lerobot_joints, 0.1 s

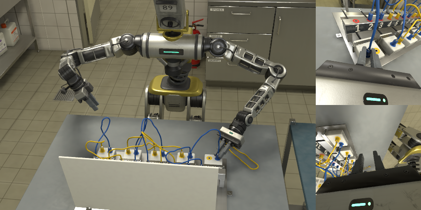R joints 48 73 -34 102 -70 100 109, 379 -320 201, -9 47 -88, -98 -18 1, 28. L joints 31 71 -60 107 -131 5 16, 501 250 66, 75 -51 -42, -56 -83 0, 14. Torso joints 419. Base. Camera 1820 221 1240, -81 -14 -57, -15 99 -4
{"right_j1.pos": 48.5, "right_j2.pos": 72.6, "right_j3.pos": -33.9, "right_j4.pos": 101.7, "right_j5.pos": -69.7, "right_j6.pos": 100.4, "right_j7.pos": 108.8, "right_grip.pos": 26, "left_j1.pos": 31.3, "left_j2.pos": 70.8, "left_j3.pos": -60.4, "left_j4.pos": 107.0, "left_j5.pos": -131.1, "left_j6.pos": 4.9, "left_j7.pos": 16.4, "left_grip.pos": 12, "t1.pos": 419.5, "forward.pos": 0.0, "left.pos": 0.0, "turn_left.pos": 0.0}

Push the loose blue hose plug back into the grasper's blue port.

{"right_j1.pos": 48.5, "right_j2.pos": 72.5, "right_j3.pos": -33.9, "right_j4.pos": 101.7, "right_j5.pos": -69.8, "right_j6.pos": 100.4, "right_j7.pos": 108.8, "right_grip.pos": 26, "left_j1.pos": 32.0, "left_j2.pos": 70.9, "left_j3.pos": -61.2, "left_j4.pos": 106.8, "left_j5.pos": -130.7, "left_j6.pos": 5.0, "left_j7.pos": 16.2, "left_grip.pos": 0, "t1.pos": 419.7, "forward.pos": 0.1, "left.pos": 0.0, "turn_left.pos": 0.0}
